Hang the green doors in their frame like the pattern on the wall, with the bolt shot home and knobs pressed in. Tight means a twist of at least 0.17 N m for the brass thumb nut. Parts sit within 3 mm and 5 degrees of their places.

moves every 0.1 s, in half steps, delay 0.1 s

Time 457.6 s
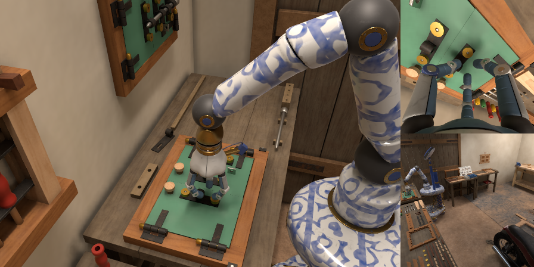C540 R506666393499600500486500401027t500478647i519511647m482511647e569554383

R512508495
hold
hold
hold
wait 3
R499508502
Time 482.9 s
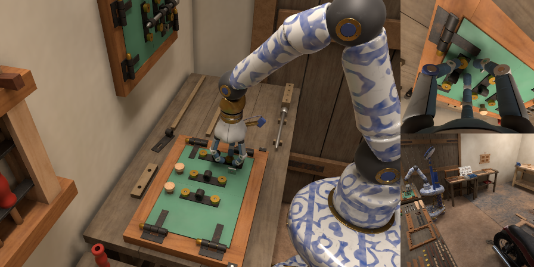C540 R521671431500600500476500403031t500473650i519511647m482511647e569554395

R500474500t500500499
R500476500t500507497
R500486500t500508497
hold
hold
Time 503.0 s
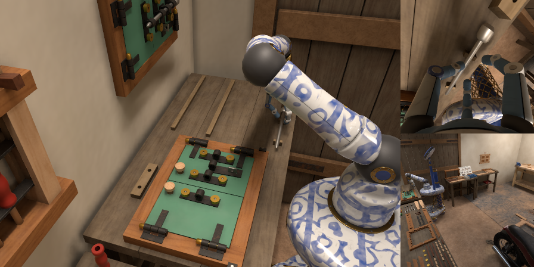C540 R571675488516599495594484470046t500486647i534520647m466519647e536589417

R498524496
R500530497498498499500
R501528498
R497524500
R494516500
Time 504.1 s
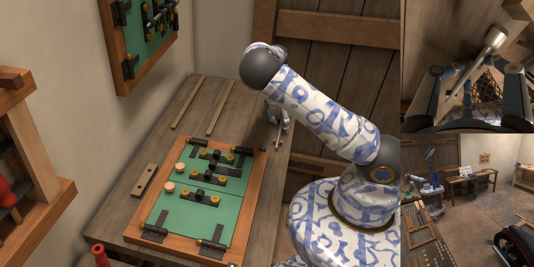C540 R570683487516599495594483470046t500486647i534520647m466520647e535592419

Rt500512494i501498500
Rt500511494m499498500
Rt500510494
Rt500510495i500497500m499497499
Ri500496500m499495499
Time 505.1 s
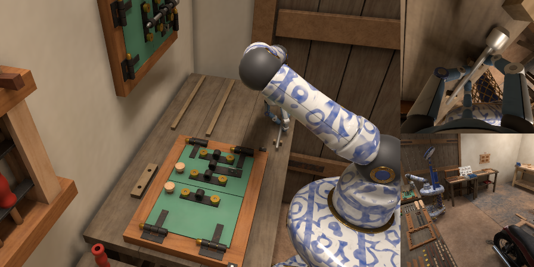C540 R569683487516599495594483470039t500499642i535521647m465521646e535592419

R500474500
R500474500
R500482500e498500496
hold
hold
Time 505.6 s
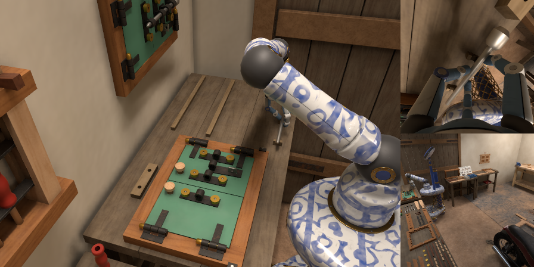C540 R569678487516599495594483470039t500499642i535521647m465521646e535591417

R497472500
R489448498
R460446492
R428458485
R408476481
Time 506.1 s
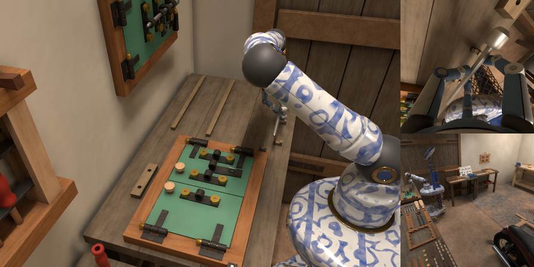C540 R564669486516599495594483470039t500499642i535522647m465521646e536588414

R402490479
R401498477e476520466
R401500477
R402502479
R406504480
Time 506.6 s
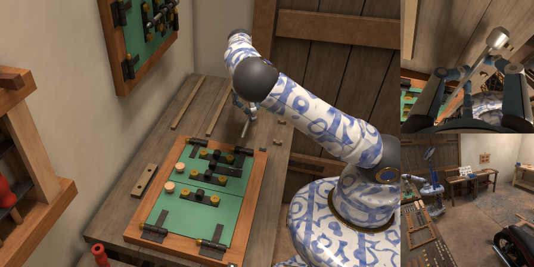C540 R537667481517598495594483470039t500499642i535522647m465521646e530591404

R425516483
R447528488
R473530495
R491524498
R501512498
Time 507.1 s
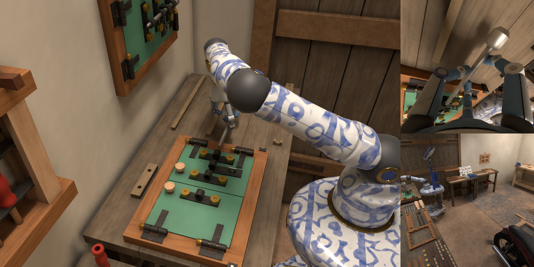C540 R522673477516598494594483470039t500499642i535522647m465521646e527597402

hold
R502498501
hold
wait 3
R495500493
R490502484503498500500
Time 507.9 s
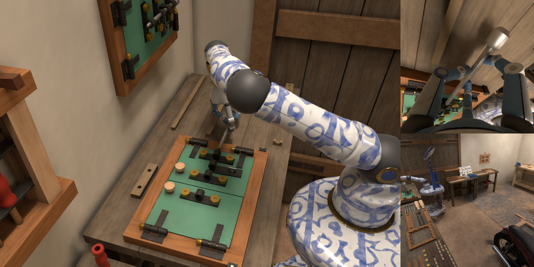C540 R522674477516599494594483470039t500499642i535522647m465521646e527597402

R488500477e494504473
R490498472
R491500468
R489498467
R489498464
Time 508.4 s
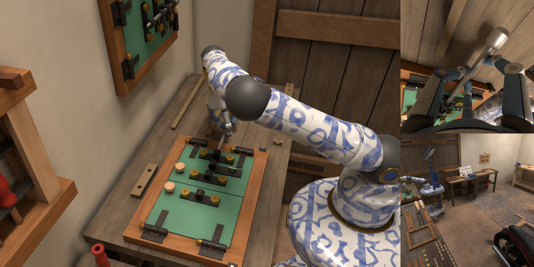C540 R519675471516599496594483471039t500499642i535522647m465521646e526597396

R489496464
R489496464
R489498464
R490498465
R490498465
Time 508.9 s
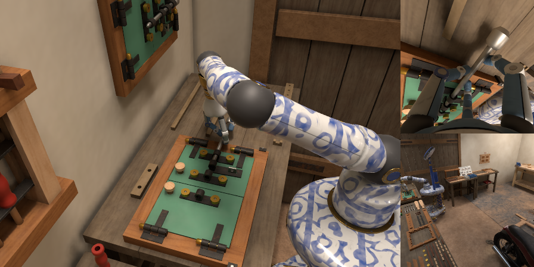C540 R516675461516599496594484471039t500499642i535522647m465521646e526595387

R490498465
R488498465
R489498470e500504473
R493498475
R496498486
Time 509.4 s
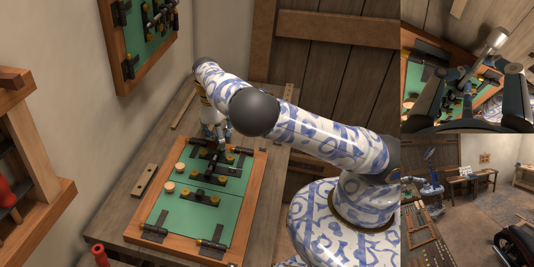C540 R513675452516599496594483471039t500499642i535522647m465521646e527594378

hold
R500498500i499497499m501498500
Ri499496499m501496501
R500496500t500491504i497497499m501497500
R503488500i493493500m506494500
R506478502i490492500m510492500
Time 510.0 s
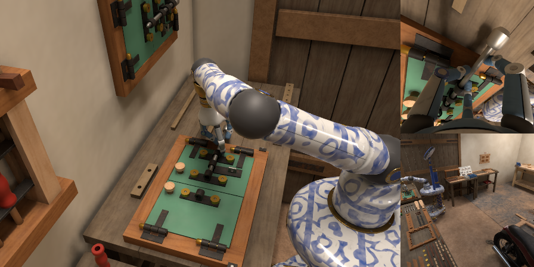C540 R513674451516599496594483471040t500498643i534522647m466522647e527594378

R514470517i502500500m510493500
R524466539m511493500
R537472567t500499501m511493500
R546484585499502502500t500495500i497498499m504498499
R549496587t500509493i476486492m517490490
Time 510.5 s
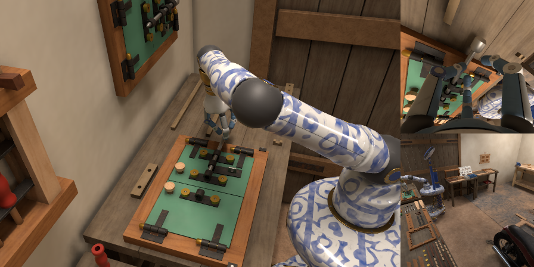C540 R520667461516599496594483471032t500489647i533519647m481511647e528590389

R542506576t500495500i498499500m503498500e499512565
R526524544i500500502m501499502e494520537
R509536511i502501503m497502504
R497528485i492495501
R489510470i489494500
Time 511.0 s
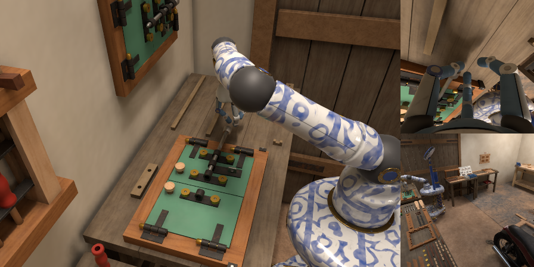C540 R527671474515599495594484470025t500485646i526515647m486508646e528593398

R487500460t500505498i493496497m506497497
R486498456t500518490i480488487m523487485
R485498453t500527482i471483476m533481473
R485498453t500518488i479488485m522487482
R485498453t500509495i491496495m512491491
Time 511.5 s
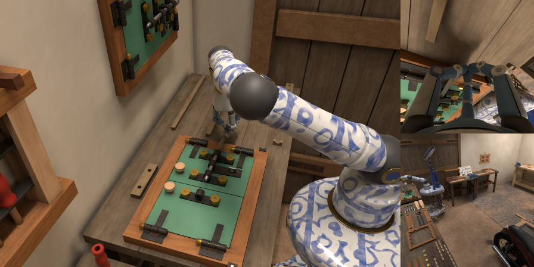C540 R524672464515599495594484470000t500494642i508503639m497503641e528592389

R485500453t500489505i510507508m489505506e501498459
R486500456t500489505i508505507m489506506e503500460
R484502457e503500466
R486502464t500489505i502501502e504500471
R490504472t500488506m498501501
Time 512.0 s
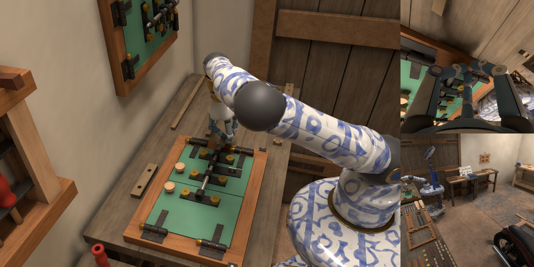C540 R520672453515599496594484470011t500492642i515508646m488508646e529590378

R491504479t500487506m499500500
R493506483t500486507i499500500
R496504489m500499500
R500500497t500499501i499500500
Rt500502499
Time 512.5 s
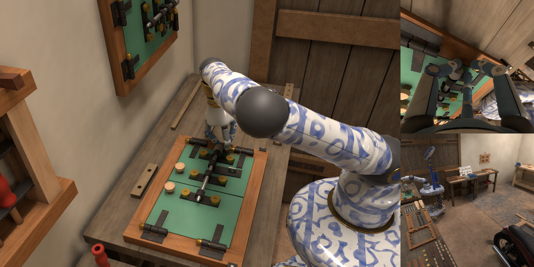C540 R518672447515599495594484470021t500478649i515508646m486509647e529590374

Rt500504499
R502498501t500504498
R503490508t500504498
R505482515t500503498
R505466515
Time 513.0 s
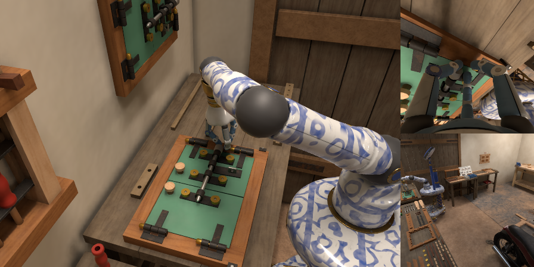C540 R519671448515599495594484470017t500482647i514508646m486508647e529590375

R502456510t500501500
R502468504
hold
hold
hold
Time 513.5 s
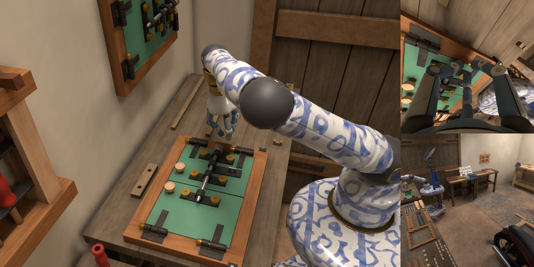C540 R520664450515599495594484470016t500484647i514508646m486508647e531587376

R494474495499496502500t500494500i505503500m495502500
R488450484500490503500t500489500i509506500m491505500
R472442462498472506500t500484500i514508500m486508500
R458446442496456507500t500483500i516509500m484509500e533466459
R448450431495446509500t500482500i516509500m483510500e537468455
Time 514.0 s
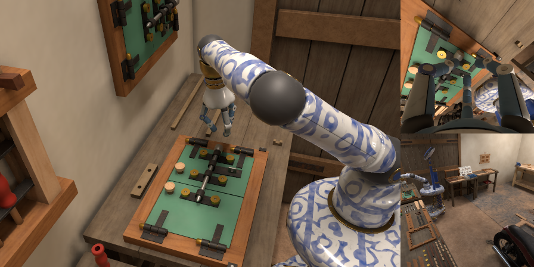C540 R515655445513599496598487484040t500471647i524514646m476514647e535582373

R447452427495444509500t500482500i516510500m484510500
R445452426496444510500t500482500i516510500m484510500
R445452426496444510500t500482500i517510500m484509500
R447452427498444509500t500482500i517509500m483509500
R450454430498446509500t500482500i517509500m483509500
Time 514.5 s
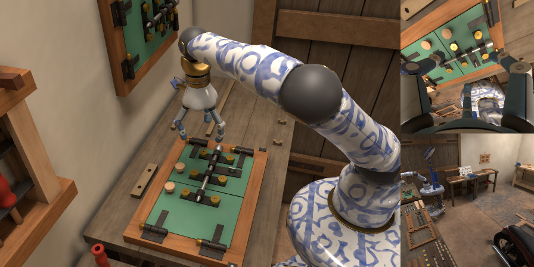C540 R499640423505600499591496540103t500440647i551530647m449529647e547572361

R457462439499454507500t500485500i516509500m484509500
R464468453500464506500t500486500i515509499m485509499e515492489
R474478466499474504500e508496491
R483486477499482504500t500493499
R494492489
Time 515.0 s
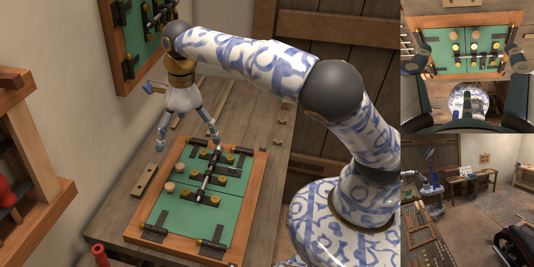C540 R490633412501600500576499566142t500420647i571541646m429541646e551569359

R497496497500498500500
hold
hold
hold
hold
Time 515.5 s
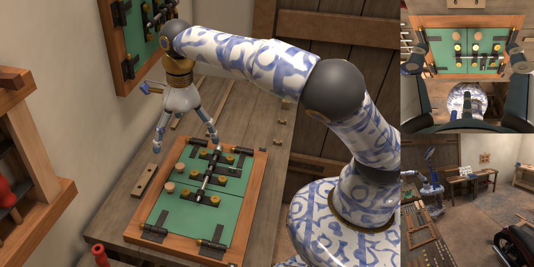C540 R490632411500600500574500567142t500417646i571541646m429541646e552569359

hold
hold
hold
hold
hold
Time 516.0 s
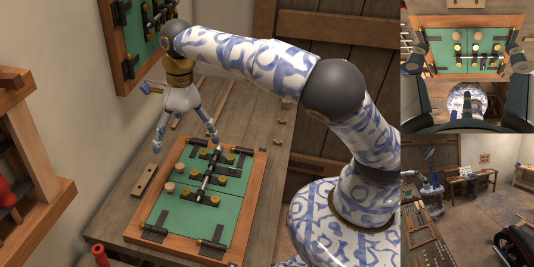C540 R490632411500600500574500567142t500417646i571541646m429541646e552569359

done
